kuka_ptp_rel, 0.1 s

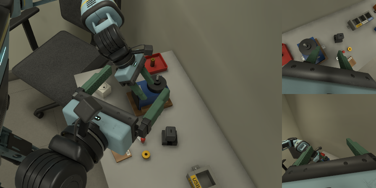R joints 72 36 -15 136 -111 64 12, 438 -102 496, 57 82 -7, 82 -56 12, 110. L joints 97 48 -88 124 -131 68 58, 497 137 163, 53 -24 -81, -41 -91 0, 58. Torso joints 461. Base. Camera 417 -403 884, 7 58 -81, 100 -6 4

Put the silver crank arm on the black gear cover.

L: PTP_REL {A1 -2.19, A2 -3.07, A3 -0.65, A4 0.20, A5 -3.71, A6 2.63, A7 4.87}
L: GRIP(37.1)
